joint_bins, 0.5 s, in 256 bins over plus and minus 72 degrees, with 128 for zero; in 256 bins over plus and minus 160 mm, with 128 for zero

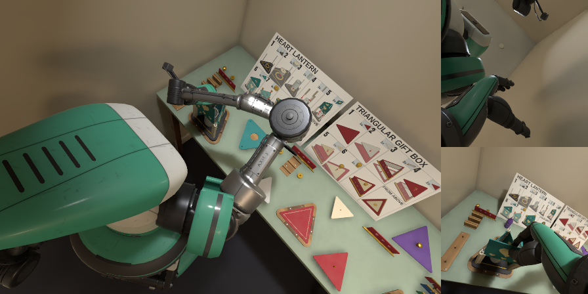R joints 128 27 -112 119 76 -96 137, 463 -79 209, 16 3 -99, 68 -73 9, 0, tips 16 42 124, 18 53 125, 6 45 63, -10 43 56, -22 42 51. L joints -54 14 1 133 20 86 -73, 223 305 240, 53 65 54, 3 62 -78, 96, tips 15 12 123, 21 -106 124, 4 -106 125, -13 -107 122, -28 -104 102. Torso joints 235. Base. Camera -22 -181 945, 40 0 -92, 23 -97 10

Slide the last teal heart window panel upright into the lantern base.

127 132 127 133 124 130 133 0 128 128 128 128 128 128 128 128 128 128 128 128 128 128 128 128 128 128 128 128 128 128 255 128 128 128 128 128 128 128 128 128 128 128 128 128 128 128 128 128 128 128
